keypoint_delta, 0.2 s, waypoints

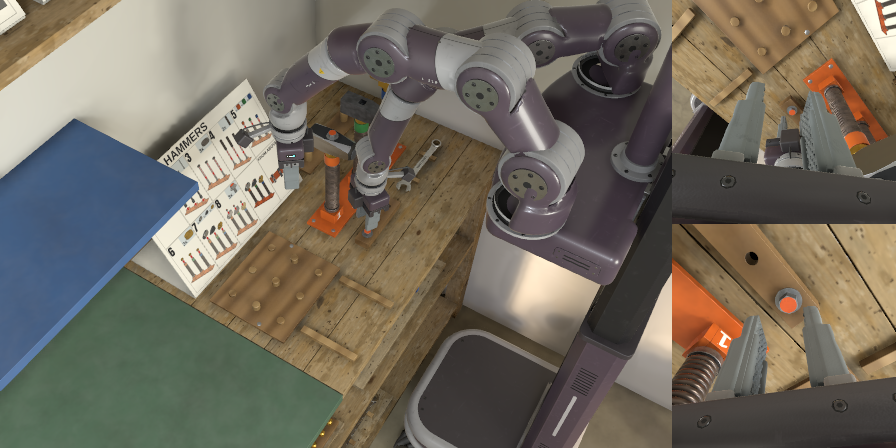R 82 1375 1101, -2 100 4, 47 5 -88, 32. L -81 1146 1026, 0 100 0, -12 0 99, 32. Base. Camera 1452, 1 79 62, 100 -1 0

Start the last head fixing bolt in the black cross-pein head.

R503518499499500499500500500 L500500500 B500500500
